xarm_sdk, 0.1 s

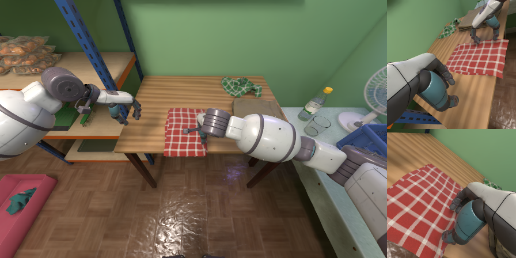R 625 -44 820, 1 0 -100, 100 6 1, 64, tips 21 16 153, 30 100 154, 6 100 155. L 632 283 927, 0 0 -100, -71 71 0, 30, tips 22 -33 153, 30 -84 154, 6 -84 154. Base. Head 0 52. Camera 212 0 1384, 62 0 -78, 0 -100 0
right.set_servo_cartesian([625.0, -44.2, 819.5, 179.5, -0.1, 93.3])
right.set_gripper_position(457)
right.move_thumb(21.2, 15.9, 153.3)
right.move_index(29.5, 100.2, 154.2)
right.move_middle(5.9, 100.4, 154.7)
left.set_servo_cartesian([631.8, 282.9, 926.9, -179.9, 0.3, -135.1])
left.set_gripper_position(216)
left.move_thumb(21.5, -33.0, 152.8)
left.move_index(29.5, -83.6, 154.2)
left.move_middle(6.0, -83.9, 154.2)
base.move(0.0, 0.0, 0.0)
head.move(0.0, 51.7)

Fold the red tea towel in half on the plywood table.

right.set_servo_cartesian([625.0, -49.2, 806.5, 179.6, -0.1, 93.3])
right.move_thumb(21.7, 16.2, 152.9)
right.move_index(29.5, 99.7, 154.3)
right.move_middle(5.9, 99.7, 154.2)
left.set_servo_cartesian([631.8, 282.8, 926.8, -179.9, 0.3, -135.1])
left.set_gripper_position(217)
left.move_thumb(21.4, -33.2, 152.8)
left.move_index(29.5, -83.7, 154.2)
left.move_middle(6.0, -83.7, 154.2)
